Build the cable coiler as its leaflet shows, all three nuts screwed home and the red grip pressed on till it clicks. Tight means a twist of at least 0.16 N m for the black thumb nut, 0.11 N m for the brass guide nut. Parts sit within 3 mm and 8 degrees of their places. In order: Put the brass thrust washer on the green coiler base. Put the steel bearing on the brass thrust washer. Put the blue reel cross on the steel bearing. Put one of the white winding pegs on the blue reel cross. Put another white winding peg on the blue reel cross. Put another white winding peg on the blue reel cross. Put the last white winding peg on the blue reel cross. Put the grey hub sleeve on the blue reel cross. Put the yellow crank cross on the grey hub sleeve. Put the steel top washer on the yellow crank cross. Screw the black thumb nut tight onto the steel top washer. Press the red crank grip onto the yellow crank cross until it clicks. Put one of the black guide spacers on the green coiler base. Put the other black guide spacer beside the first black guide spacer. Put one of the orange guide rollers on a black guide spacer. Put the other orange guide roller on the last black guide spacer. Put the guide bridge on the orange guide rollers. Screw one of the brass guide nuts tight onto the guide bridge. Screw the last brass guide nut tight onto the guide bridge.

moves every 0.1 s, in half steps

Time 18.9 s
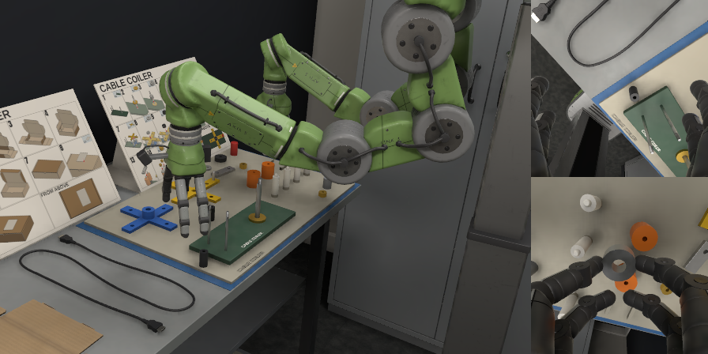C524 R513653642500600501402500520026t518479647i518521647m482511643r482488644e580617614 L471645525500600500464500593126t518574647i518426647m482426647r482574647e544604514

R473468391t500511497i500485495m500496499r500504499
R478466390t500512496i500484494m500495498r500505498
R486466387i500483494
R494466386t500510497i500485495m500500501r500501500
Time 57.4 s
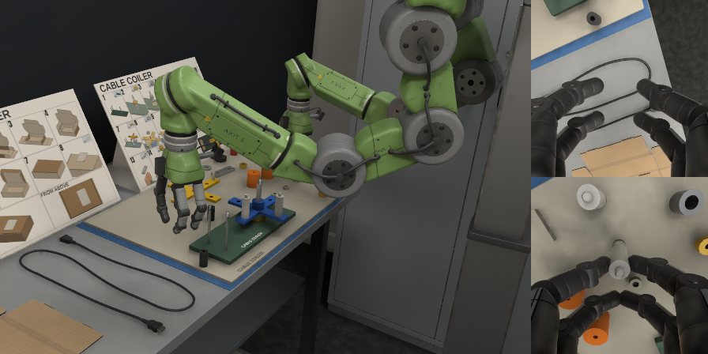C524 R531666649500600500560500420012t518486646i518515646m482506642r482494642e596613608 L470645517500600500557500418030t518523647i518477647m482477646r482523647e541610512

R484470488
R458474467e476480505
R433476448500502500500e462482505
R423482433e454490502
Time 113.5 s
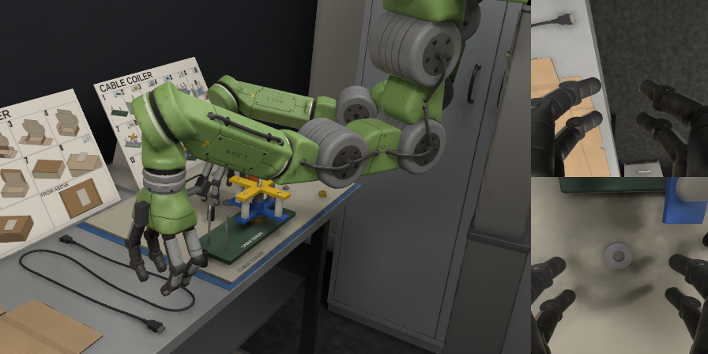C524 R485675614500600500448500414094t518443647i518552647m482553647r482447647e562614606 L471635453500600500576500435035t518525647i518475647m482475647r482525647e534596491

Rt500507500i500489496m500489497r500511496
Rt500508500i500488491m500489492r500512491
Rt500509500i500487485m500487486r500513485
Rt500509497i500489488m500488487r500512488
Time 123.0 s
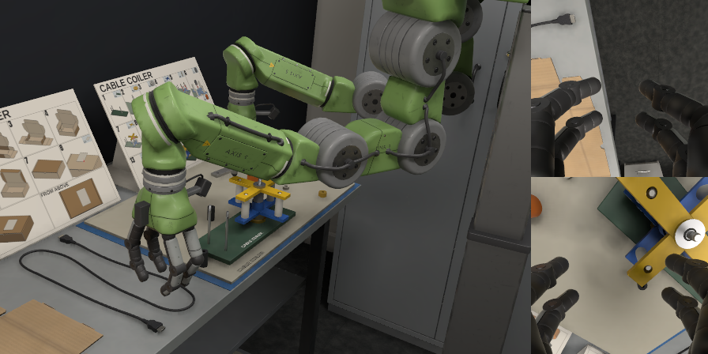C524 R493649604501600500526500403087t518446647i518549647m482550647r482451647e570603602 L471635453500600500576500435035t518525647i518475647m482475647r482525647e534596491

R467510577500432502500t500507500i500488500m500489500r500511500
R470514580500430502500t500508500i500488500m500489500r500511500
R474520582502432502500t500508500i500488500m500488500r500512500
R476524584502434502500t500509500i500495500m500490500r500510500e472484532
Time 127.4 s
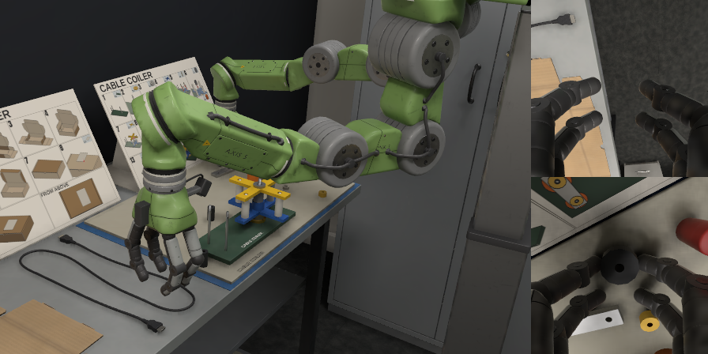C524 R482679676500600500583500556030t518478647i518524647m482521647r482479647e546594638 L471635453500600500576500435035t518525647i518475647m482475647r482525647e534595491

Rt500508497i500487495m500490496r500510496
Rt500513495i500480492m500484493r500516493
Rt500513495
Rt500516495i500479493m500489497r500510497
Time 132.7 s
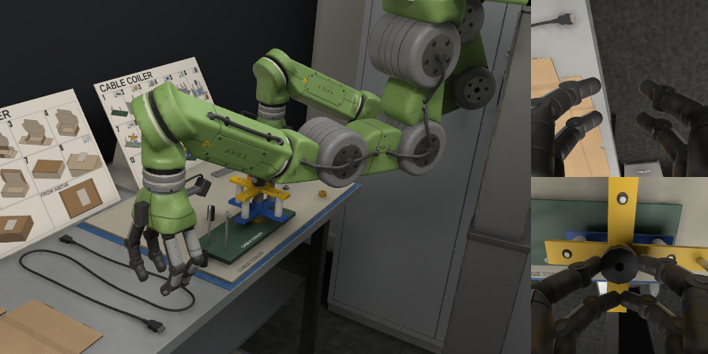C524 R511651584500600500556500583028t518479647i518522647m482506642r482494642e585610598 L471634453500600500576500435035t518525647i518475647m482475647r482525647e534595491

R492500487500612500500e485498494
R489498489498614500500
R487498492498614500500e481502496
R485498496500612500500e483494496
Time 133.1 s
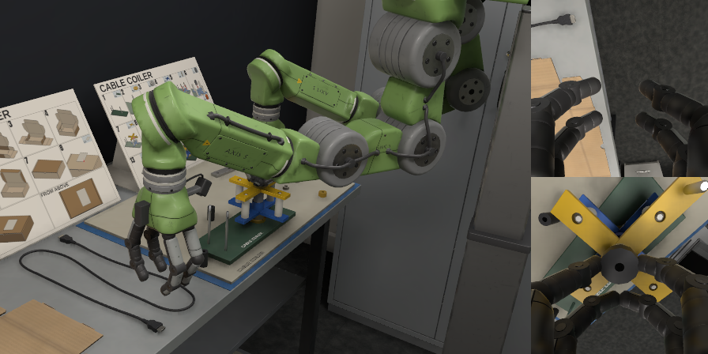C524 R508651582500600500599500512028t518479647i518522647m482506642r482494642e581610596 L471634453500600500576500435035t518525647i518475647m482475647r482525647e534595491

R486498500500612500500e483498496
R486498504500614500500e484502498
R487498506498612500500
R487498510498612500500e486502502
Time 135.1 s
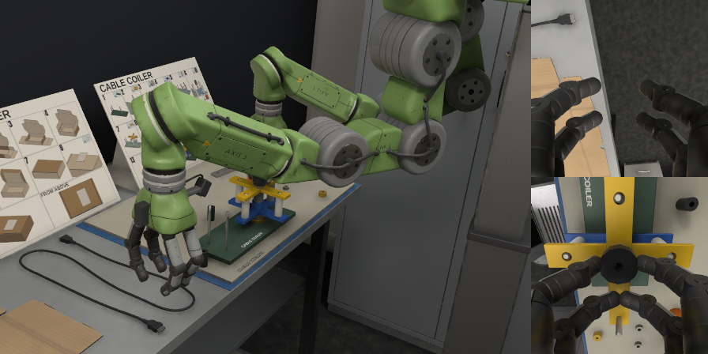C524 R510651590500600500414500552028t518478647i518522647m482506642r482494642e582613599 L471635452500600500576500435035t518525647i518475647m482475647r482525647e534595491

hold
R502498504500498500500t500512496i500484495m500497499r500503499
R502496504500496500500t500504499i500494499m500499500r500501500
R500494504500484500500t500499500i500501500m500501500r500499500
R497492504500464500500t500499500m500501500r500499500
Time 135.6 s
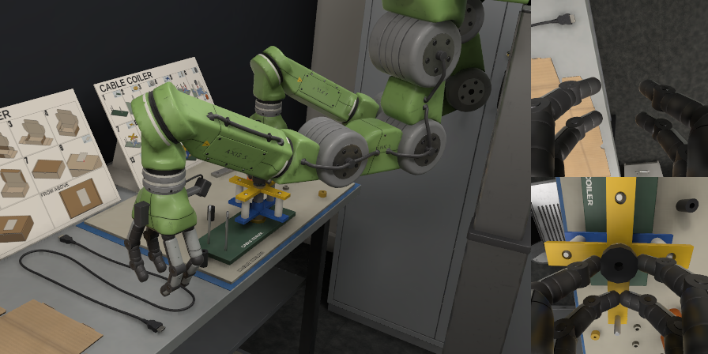C524 R510651590500600500412500547030t518477647i518523647m482507642r482493642e582613599 L471635452500600500576500435035t518525647i518475647m482475647r482525647e534595491

R493494507500430500500t500498500i500502500m500502500r500498500
R489496505500402500500t500498500i500502500m500502500r500497500
R484498502500390500500t500495499i500505499m500509501r500491501
R484498498500388502500t500494499i500507499m500516503r500484503
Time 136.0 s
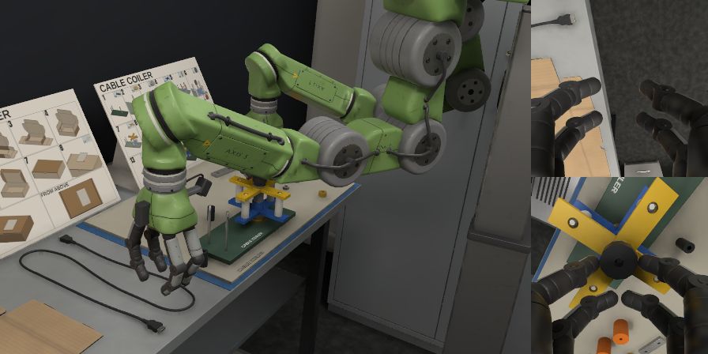C524 R507650591501600500401501483036t518473647i518526647m482510642r482489642e580609599 L471634453500600500576500435035t518525647i518475647m482475647r482525647e534595491

R487500494500388502500t500497500i500504500m500516504r500484504
R489500489500388500500i500501500m500512503r500488503
R490498487500388500500t500501500m500507501
R494498485500388500500m500504501r500497501
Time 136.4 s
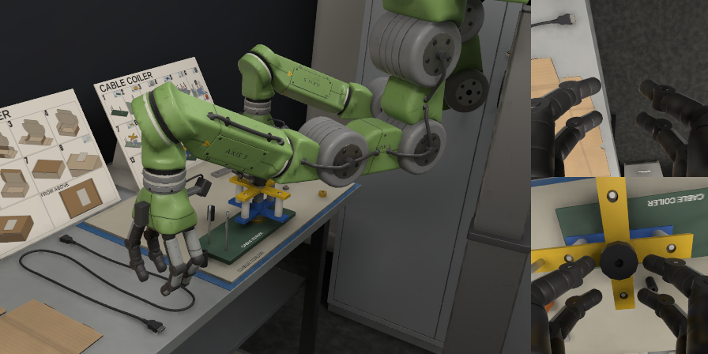C524 R503650589500600500448500414043t518470647i518530647m482526646r482473646e578604598 L471635453500600500576500435035t518525647i518475647m482475647r482525647e534595491

R498498484500388500500
R502498484500390500500r500498500e500492496
R506498483498388500500r500499500e502500496
R508500485498388500500e503502496
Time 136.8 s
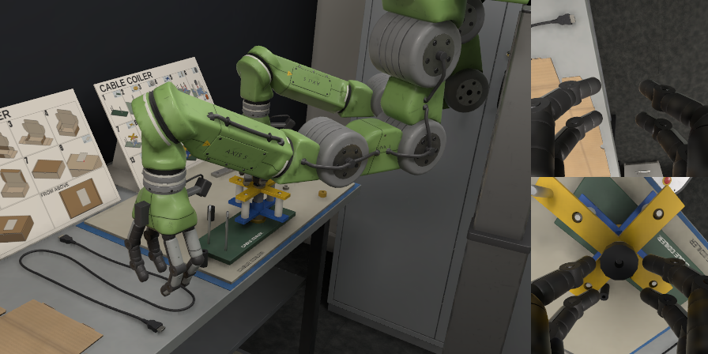C524 R503650585500600500531500405043t518471647i518529647m482529647r482471647e578602597 L471635452500600500576500435035t518525647i518475647m482475647r482525647e534595491

R512500486500390502500e508502497
R515498488500390502500e510504497
R517498492500388500500e510506499
R519498494500388500500e510508499
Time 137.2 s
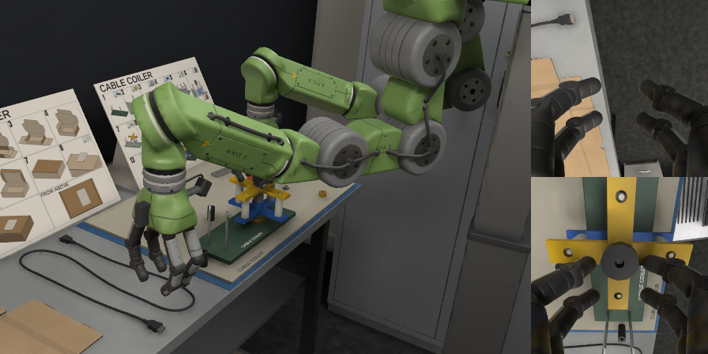C524 R505650582500600500592500461043t518471647i518529647m482529647r482471647e580603596 L471635453500600500576500435035t518525647i518475647m482475647r482525647e534595491

R520498498500388500500e512510501 Le498498498
R520500502500388500500e514506502
R521500508500390500500e515504504
R519500510500388500500e513506505 Le500498500
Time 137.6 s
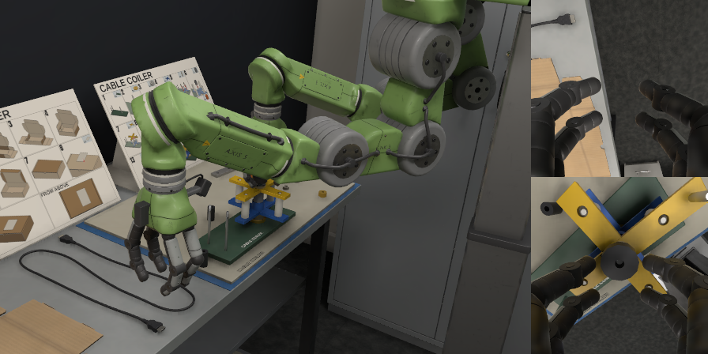C524 R509650582500600500590500543043t518471647i518529647m482529647r482471647e583605597 L471635453500600500576500435035t518525647i518475647m482475647r482525647e534595491

R516500512500388500500e511504505
R514498514500388500500e509504505 Le500496500
R510498517500388500500 Le496506498
R506500519500388500500
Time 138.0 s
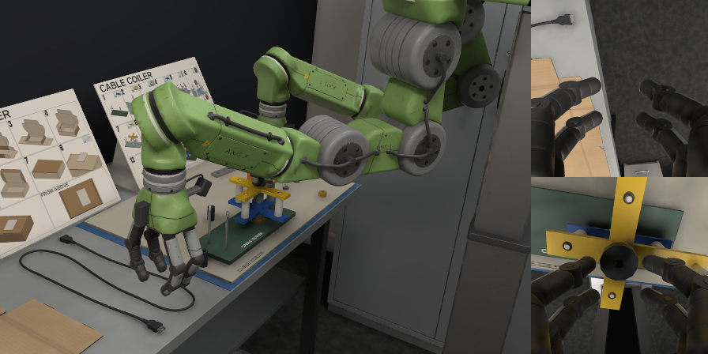C524 R512650585500600500527500596043t518471647i518529647m482529647r482471647e586605598 L471635453500600500576500435035t518525647i518475647m482475647r482525647e534595491

R502502518500388500500
R498504516500396500500
R499502510500436500500
R502500504500478502500
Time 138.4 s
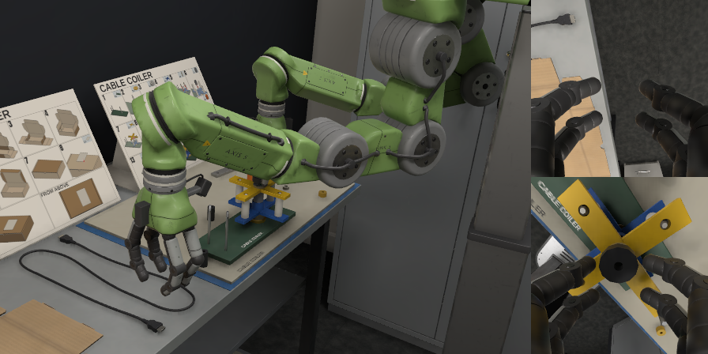C524 R511651588500600500459501591043t518471647i518529647m482529647r482471647e587601599 L471635453500600500576500435035t518525647i518475647m482475647r482525647e534596491

R502500502
hold
Re490528497
Re490528497
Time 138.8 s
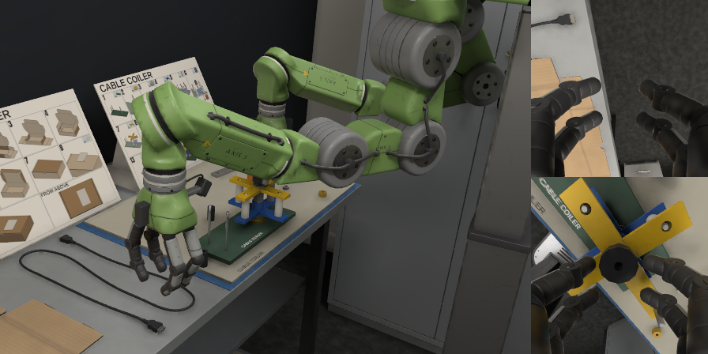C524 R511651588500600500457500590043t518471647i518529647m482529647r482471647e587602599 L471635452500600500576500435035t518525647i518475647m482475647r482525647e534596491

hold
Re492520497
Rt500505500i500494500m500494500r500506500
Rt500511500i500489500m500488500r500511500
Rt500512500i500488500r500511500e496506498
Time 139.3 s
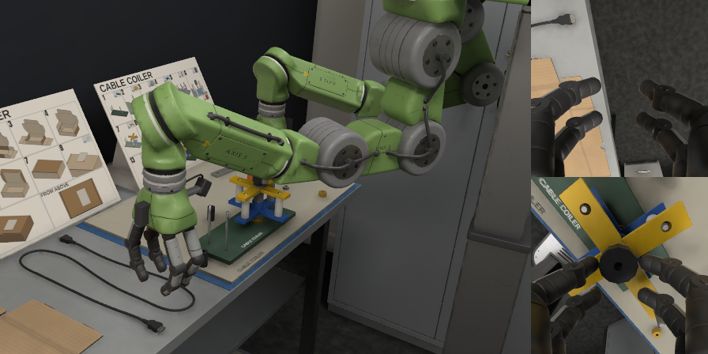C524 R511651588500600500457500590033t518476647i518525647m482524647r482476647e587602599 L471635453500600500576500435035t518525647i518475647m482475647r482525647e534596491

Rt500503499i500495498m500495498r500505498
Rt500506497i500490496m500493496r500507496
Rt500510495i500484493m500488494r500512494
R504498500500510500500i500485495m500490496r500510496
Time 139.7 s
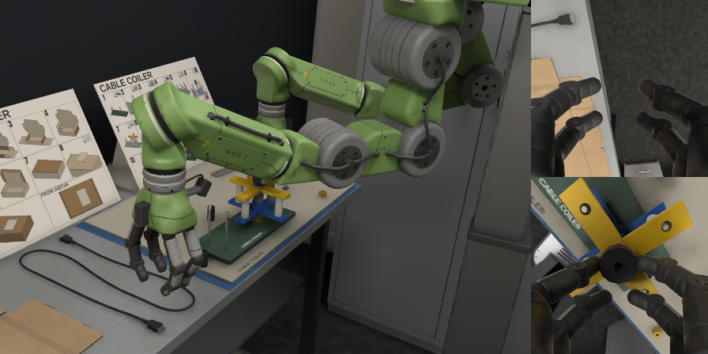C524 R511651588500600500457500590029t518477646i518522646m482513643r482487643e587603599 L471635453500600500576500435035t518525647i518475647m482475647r482525647e534596491

R506496497500524500500t500513496i500483495m500492498r500508498
R505496493500550500500
R506498487500582500500
R504498485500600500500
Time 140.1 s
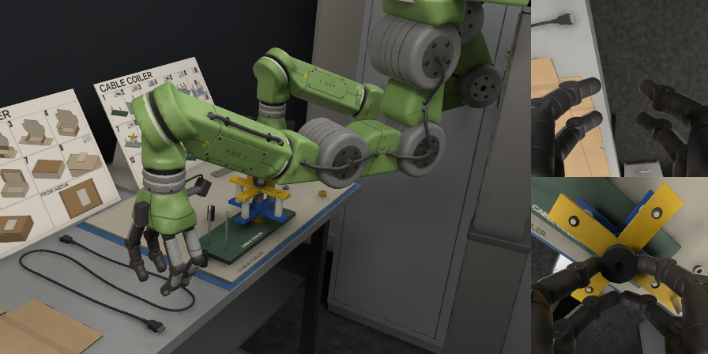C524 R512651586500600500494500600028t518478646i518522646m482507642r482493642e586605598 L471635452500600500576500435035t518525647i518475647m482475647r482525647e534596491

R500498484500606500500
R496498484500608500500
R494498487500608502500
R491498489500608502500
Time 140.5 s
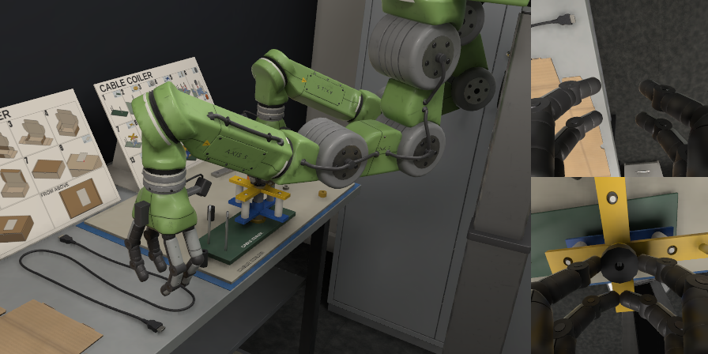C524 R511651583500600500569500573028t518478646i518522647m482507642r482493642e584610597 L471635453500600500576500435035t518525647i518475647m482475647r482525647e534596491

R489498491498608500500e481504494
R487498494498608500500e483494496
R486498498500608500500e483496496
R486498502500608500500e483500496
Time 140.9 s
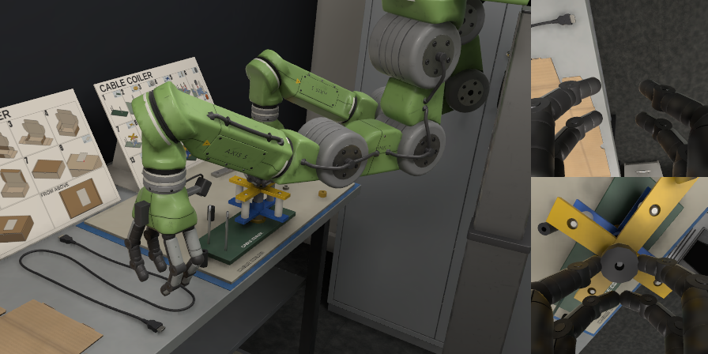C524 R507651582500600500600500499028t518478646i518522647m482507642r482493642e580610596 L471635453500600500576500435035t518525647i518475647m482475647r482525647e534596491

R484498504500608502500e486500498
R487498508500608502500
R489498511500608500500e486500502
R490498513500608500500e490494501
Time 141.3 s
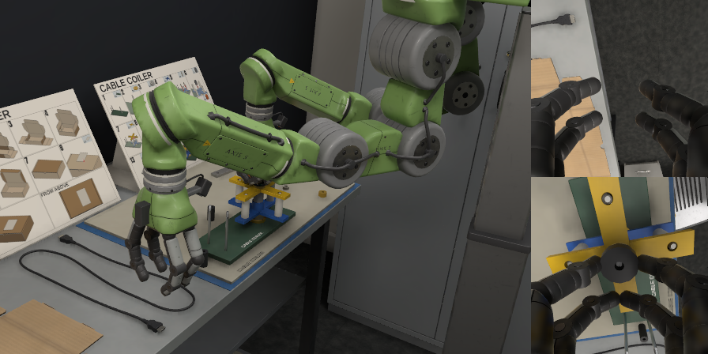C524 R504651583500600500567500426028t518478646i518522647m482507642r482493642e577610596 L471634453500600500576500435035t518525647i518475647m482475647r482525647e534596491

R494498515500608500500e494500503
R498498516500608502500e497504504
R500498518500608500500e500502504
R504498518500608500500e503498506
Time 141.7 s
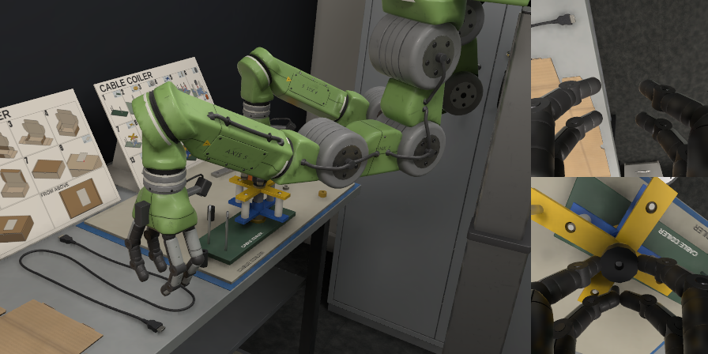C524 R503651587500600500491500400028t518478646i518522647m482507642r482493642e576610597 L471635453500600500576500435035t518525647i518475647m482475647r482525647e534596491

R506498517500608500500e507500505
R510498517500608500500e509500505
R514498514500608500500e511502505
R516498512500608500500e512502503
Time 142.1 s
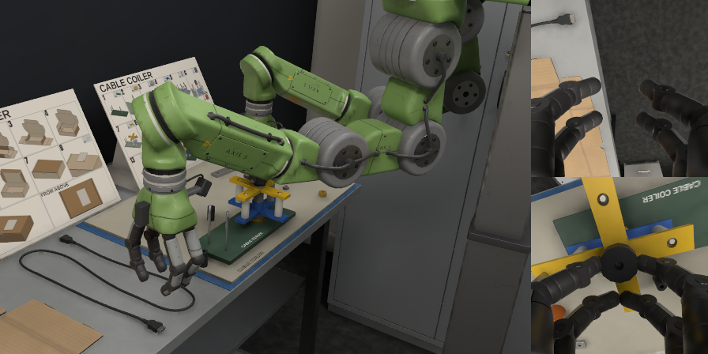C524 R505651590500600500421500438028t518478646i518522647m482507642r482493642e578611598 L471635452500600500576500435035t518525647i518475647m482475647r482525647e534596491

R517498510500608500500e512502503
R519498506500608500500e512500503
R518498502500608500500e514504500
R518498498500608500500e512510499
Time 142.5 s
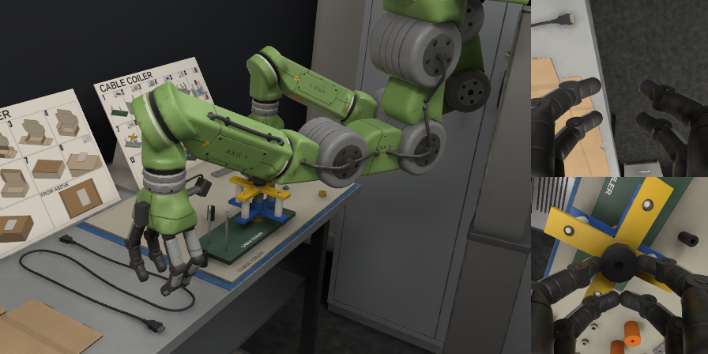C524 R508651591500600500401500515028t518478646i518522647m482507642r482493642e581611599 L471635452500600500576500435035t518525647i518475647m482475647r482525647e534596491

R517498494500608500500
R513498494500584500500
R506498497500540500500
R502498500500510500500
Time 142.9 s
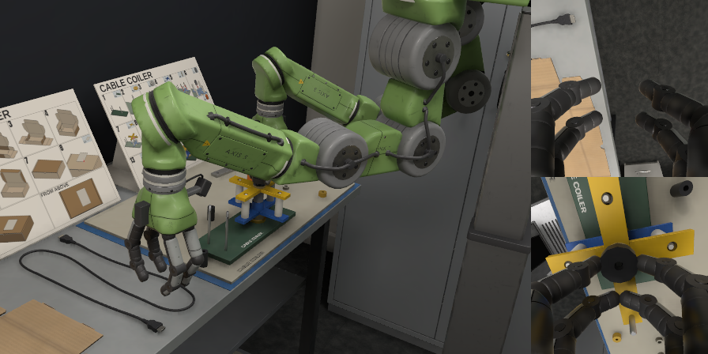C524 R510651590500600500426500568028t518478646i518522647m482507642r482493642e583614599 L471635453500600500576500435035t518525647i518475647m482475647r482525647e534596491

hold
hold
Rt500506499i500491498m500499500r500501500
R502498502500496500500t499500500i500499500m500499500r500501500
R500496504500484500500t500499500i500501500m500501500r500499500
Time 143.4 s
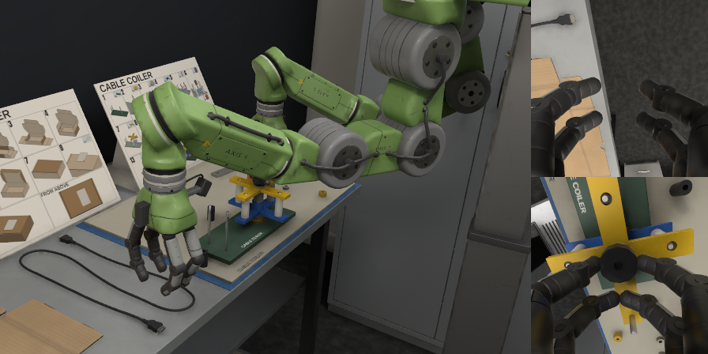C524 R510651590500600500426500567030t518477647i518523647m482507642r482493642e582614599 L471635453500600500576500435035t518525647i518475647m482475647r482525647e534596491

R498494504500466500500t500499500i500502500m500502500r500498500
R495494507500434500500t500499500i500502500m500503500r500497500
R491498507500406500500t500498499i500503499m500503500r500497500
R487500506500392500500t500493499i500507499m500514502r500486502
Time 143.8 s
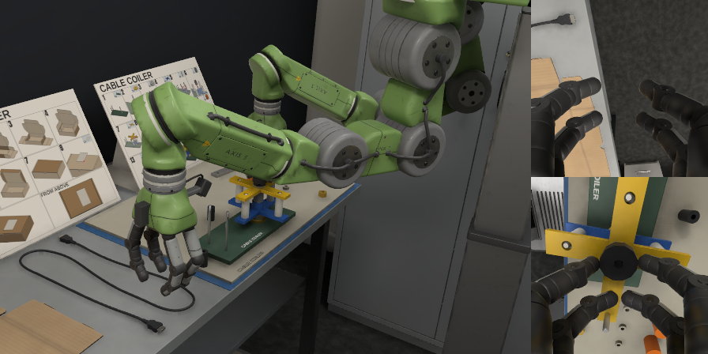C524 R509650591500600500403500526035t518474647i518525647m482510642r482490642e582611599 L471635452500600500576500435035t518525647i518475647m482475647r482525647e534596491

R484498502498390500500t500494500i500505500m500516504r500484504
R486498498498392500500t500498500i500502500m500515503r500485503e488476499
R487498495500392502500m500509502r500491502
R489498491500392502500m500505501
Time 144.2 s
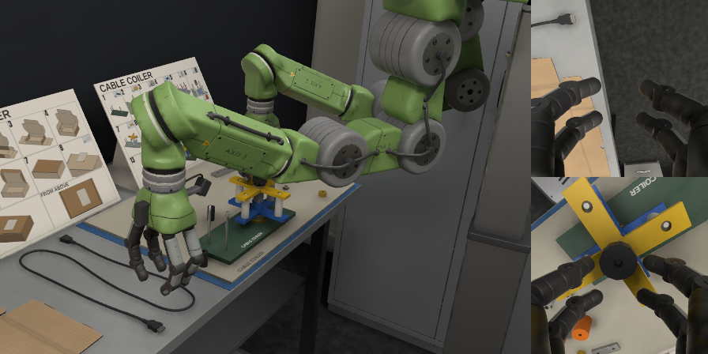C524 R505650590500600500416500446044t518470647i518530647m482526646r482474646e579606599 L471635453500600500576500435035t518525647i518475647m482475647r482525647e534595491

R490500487500392500500
R494498487500392500500r500498501
R498498484500390500500
R500498484500390502500m500501500e497496494
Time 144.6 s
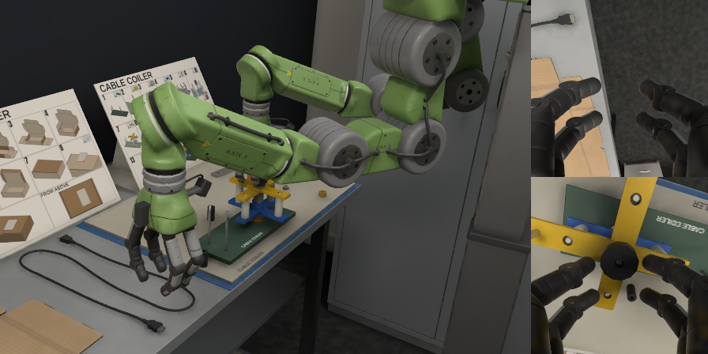C524 R503650587501600500484500401043t518470646i518529646m482528646r482471647e578602597 L471635453500600500576500435035t518525647i518475647m482475647r482525647e534595491

R502498484500392502500e500506496
R508500485500392500500e502502496
R510498487500392500500e504500498
R515500488500390500500e508504497
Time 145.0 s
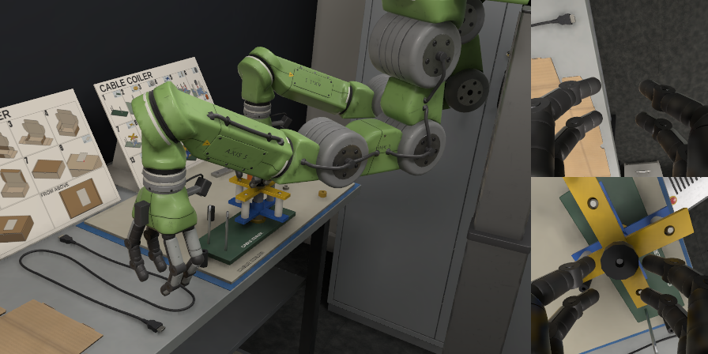C524 R504650583500600500562500421043t518470646i518529646m482529646r482471647e578603597 L471634452500600500576500435035t518525647i518475647m482475647r482525647e534596491

R517500490500390500500e510504499
R519498494500392500500e512504499
R520498496500392500500e512506501
R520500500500390500500e512506503
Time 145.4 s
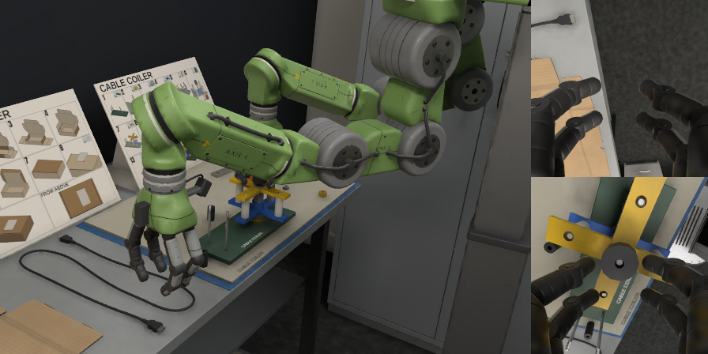C524 R507650582500600500600500493043t518470646i518529646m482529646r482471647e581604596 L471635453500600500576500435035t518525647i518475647m482475647r482525647e534596491

R519498504500390500500e512506503
R519498510500392500500e513506505
R518500512500392500500e511508505 Le498498500
R516500512500390500500e508508503 Le500496500
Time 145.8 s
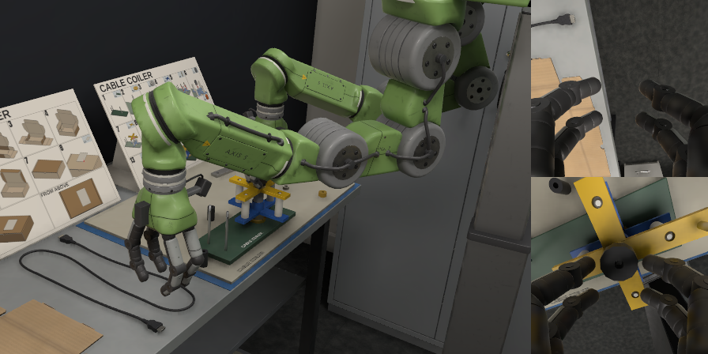C524 R511650583499600500573501569043t518470646i518529646m482529646r482471647e585606597 L471635453500600500576500435035t518525647i518475647m482475647r482525647e534596491

R512500515500390500500e506502503
R508498517500392500500e504498503
R506500519502392500500e500500504
R500502518502390500500e498496504
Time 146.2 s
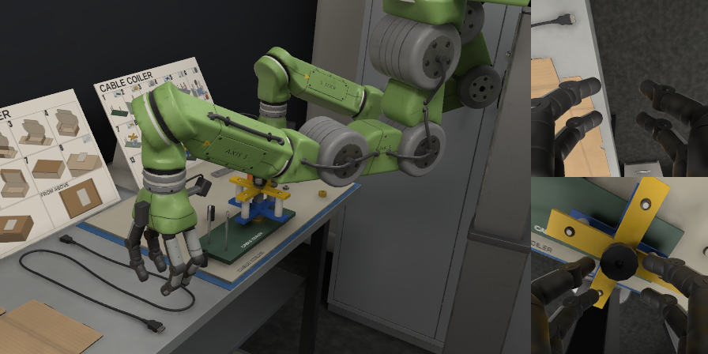C524 R512650586500600500498500600043t518470646i518529646m482529646r482471647e586606598 L471635453500600500576500435035t518525647i518475647m482475647r482525647e534595491

R496504517500398500500e496494502
R497502510500438500500e496496502
R502500504500478500500
hold
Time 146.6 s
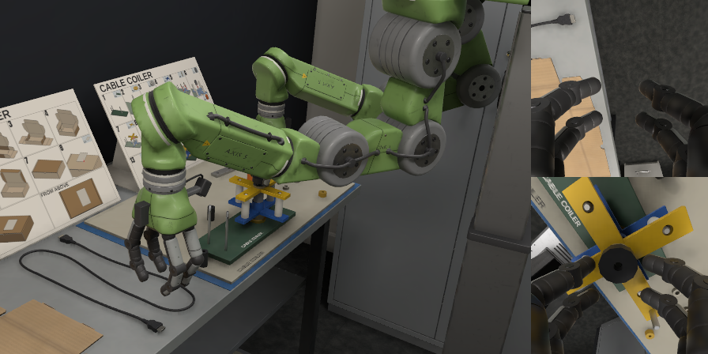C524 R511651589500600500451500587043t518470646i518529646m482529646r482471647e586605599 L471635453500600500576500435035t518525647i518475647m482475647r482525647e534595491

hold
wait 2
R502500502t500505500i500495500m500495500r500506500
Rt500511500i500489500m500489500r500512500
Rt500512500i500488500m500489500r500512500
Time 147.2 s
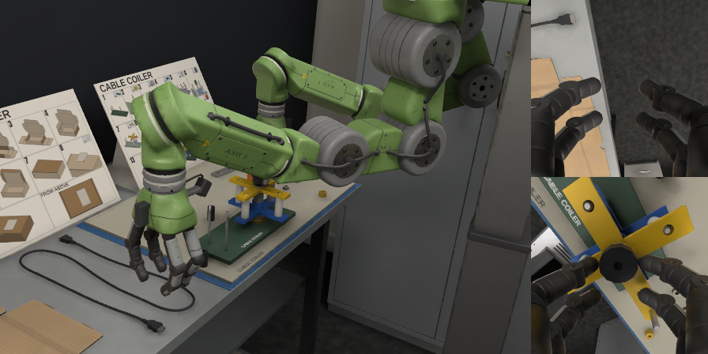C524 R511651589500600500451500587034t518475647i518525647m482525646r482476647e586605599 L471635453500600500576500435035t518525647i518475647m482475647r482525647e534595491

R502498500500502500500t500502499i500497499m500497499r500504499
Rt500505498i500492497m500495498r500506497
R502500502500504500500t501510496i500485494m500490496r500510495
R504500500500516500500t501507498i500490497m500494498r500506498
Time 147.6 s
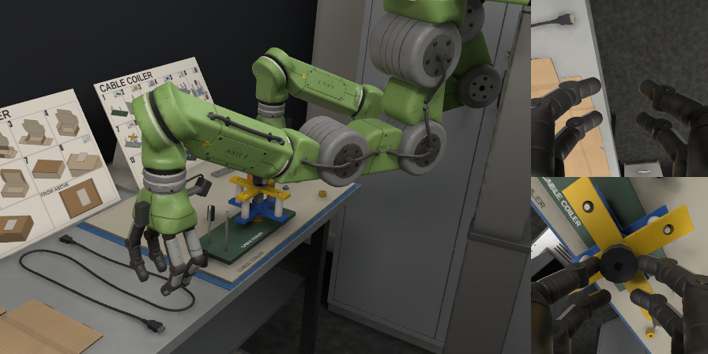C524 R511651588500600500452500588030t518476647i518522646m482516644r482485644e586605599 L471635453500600500576500435035t518525647i518475647m482475647r482525647e534595491

R505498495500534500500t500504498i500495498m500502500r500498500
R507498491500566502500i500496499
R506500485500596502500
R504498483500608500500i500494499m500501501
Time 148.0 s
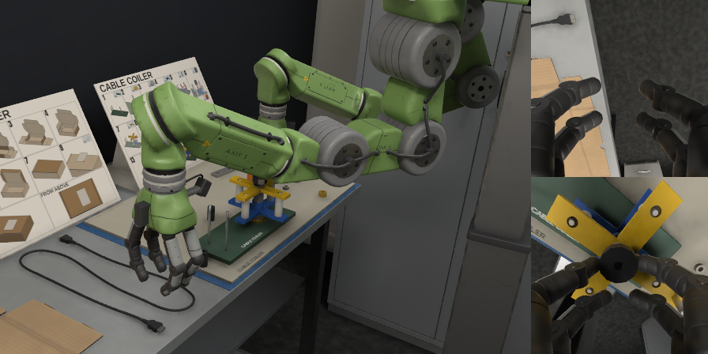C524 R512651586500600500498500600031t518476646i518523646m482517644r482484644e586608598 L471635453500600500576500435035t518525647i518475647m482475647r482525647e534595491

R500498484498610500500t500505499i500492498m500498500r500502500
R496498484498610500500t500506498i500490497m500496499r500504499e485510496
R492498487500610500500t500508498i500488496m500495498r500505498e485500494
R489498489500610500500t500509498i500487496m500494498r500505498e485496494
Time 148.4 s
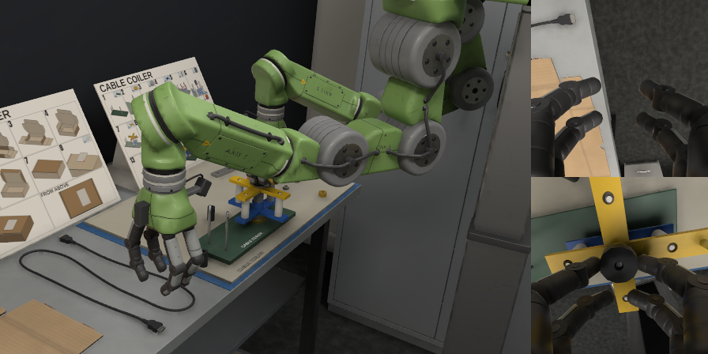C524 R511651583500600500573500569030t518477646i518523646m482514644r482487643e583611597 L471635453500600500576500435035t518525647i518475647m482475647r482525647e534595491

R487498492500610500500t501510497i500485495m500494498r500505498e485496496
R485498496500610502500e485498496
R484498498500610502500m500498499e485500496
R484498502500610500500t500509497e484500498
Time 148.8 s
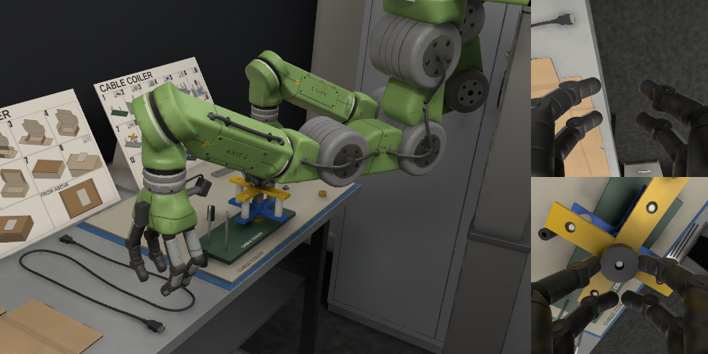C524 R507651582500600500600500492029t519478646i518523646m482509642r482491642e580610596 L471635452500600500576500435035t518525647i518475647m482475647r482525647e534595491

R485498508498610500500
R487498510500610500500e486504502
R490498513500610500500e490496501
R492498515500610502500e494498503
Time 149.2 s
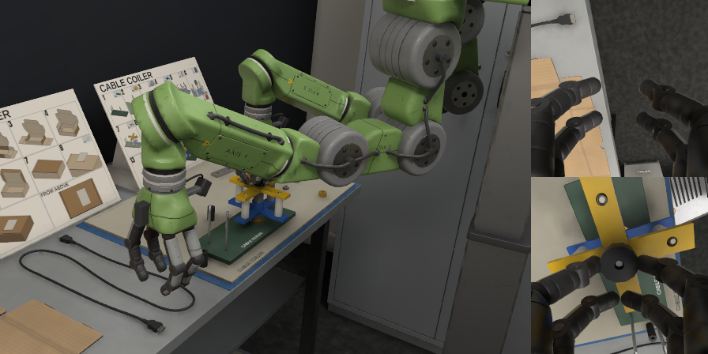C524 R504651583500600500560500420029t519478646i518523646m482509642r482492641e577610596 L471634453500600500576500435035t518525647i518475647m482475647r482525647e534595491

R494498517500610502500e496500502
R498498518500610500500e498500504
R502498520500610500500e500500504
R506498519500610500500e505500505
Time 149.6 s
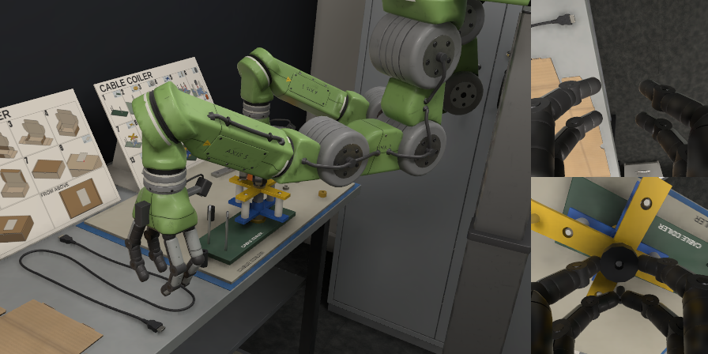C524 R503651587500600500481500402029t519478646i518523646m482509642r482492641e576611597 L471635452500600500576500435035t518525647i518475647m482475647r482525647e534595491

R508498517500610500500e507502505
R512498515500610500500e509502505
R516498514500610500500e513500505
R517500510500610500500e515500504
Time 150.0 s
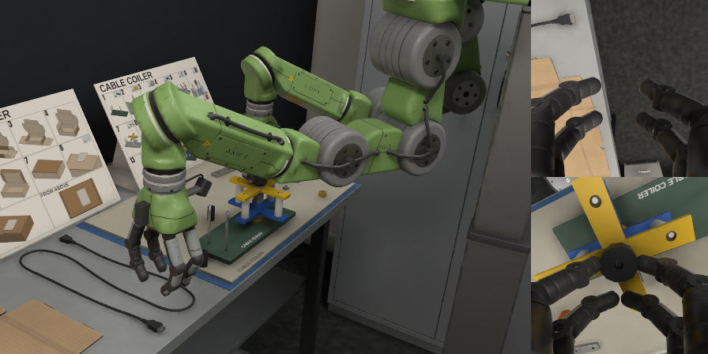C524 R505651590500600500414500448029t519477646i518522646m482509642r482492641e579611598 L471634452500600500576500435035t518525647i518475647m482475647r482525647e534595491

R519498508500610500500e512500503
R521498504500610500500e514504502
R520500500500610500500e514510500
R520498496500610500500
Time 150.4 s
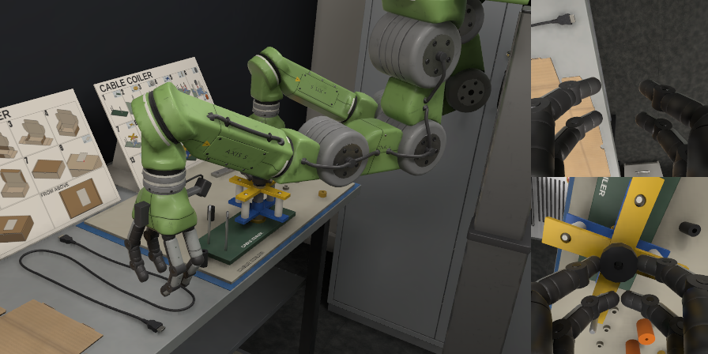C524 R509651591500600500404500529029t519477646i518522646m482509642r482492641e582612599 L471635452500600500576500435035t518525647i518475647m482475647r482525647e534595491

R515498492500602500500i501486495
R509500493500564500500i501486495
Ri501486495
Rt500508497i502489496m500503501r500498501
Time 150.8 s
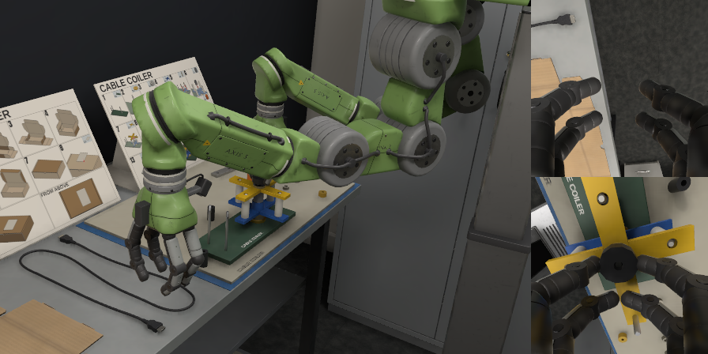C524 R511651590500600501430500571029t518477646i518522646m482509642r482492641e583615598 L471634453500600500576500435035t518525647i518475647m482475647r482525647e534595491

Rt500506498i502490497m500505502r500496502
Rt500505499i501492498m500502501r500498501
Rt500502500i500497500m500499500r500501500
R502498502498498500500t501500500i500501500m500497499r500502499
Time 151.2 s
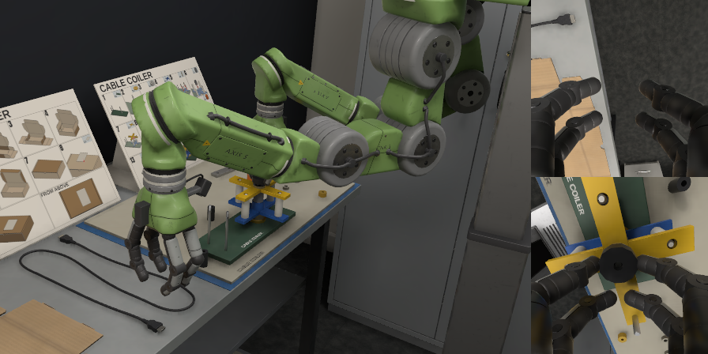C524 R511651590500600500430500571030t518476646i518523646m482512643r482489643e583615598 L471635453500600500576500435035t518525647i518475647m482475647r482525647e534595491

R502496504498484500500t500499500i500501500m500499499r500501499
R498494504500464500500t500498499i500502499m500501499r500499499
R493494507500434500500t500498500i500502500m500503500r500497500
R489498509500406500500t500495500i500505500m500508501r500491501
